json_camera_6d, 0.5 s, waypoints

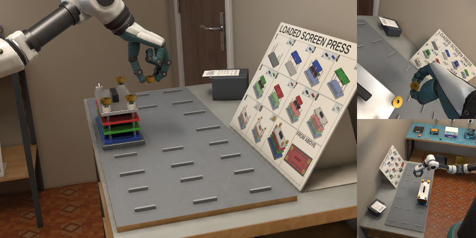R -69 -102 1221, 7 94 32, 92 -18 35, 19, tips 15 29 124, 24 63 125, 6 65 125, -10 43 56, -22 42 51. Base. Camera 1327, -7 -95 -32
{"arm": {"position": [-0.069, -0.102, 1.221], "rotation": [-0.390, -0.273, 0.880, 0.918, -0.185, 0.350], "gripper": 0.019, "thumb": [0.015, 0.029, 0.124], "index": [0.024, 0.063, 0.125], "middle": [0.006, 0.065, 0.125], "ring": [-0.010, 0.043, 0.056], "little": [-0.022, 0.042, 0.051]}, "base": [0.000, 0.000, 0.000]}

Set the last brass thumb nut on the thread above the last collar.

{"arm": {"position": [-0.201, -0.141, 1.366], "rotation": [-0.532, -0.241, 0.812, 0.845, -0.222, 0.487], "gripper": 0.005, "thumb": [0.016, 0.044, 0.120], "index": [0.023, 0.056, 0.123], "middle": [0.006, 0.057, 0.122], "ring": [-0.011, 0.043, 0.056], "little": [-0.021, 0.041, 0.052]}, "base": [0.000, 0.000, 0.000]}
